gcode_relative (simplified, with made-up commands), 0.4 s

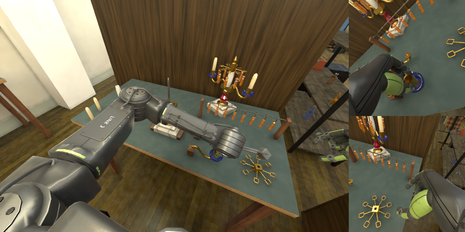R 519 -303 201, 0 50 -87, 100 0 0, 34, tips 15 13 124, 16 80 126, 6 43 74, -10 40 66, -21 39 59. L 457 -5 89, 0 7 -100, -99 -11 -1, 19, tips 15 -30 127, 23 -66 127, 3 -62 126, -10 -40 66, -22 -39 60. Base. Head 24 42. Camera 98 31 572, 68 30 -67, 41 -91 0

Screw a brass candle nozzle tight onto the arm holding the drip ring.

T1 G91 G1 X0.1 Y0.4 Z0.1 A0.0 B0.0 C0.0 S33.9
T2 G91 G1 X0.4 Y0.4 Z-0.1 A-0.3 B2.3 C-32.4 S1.5
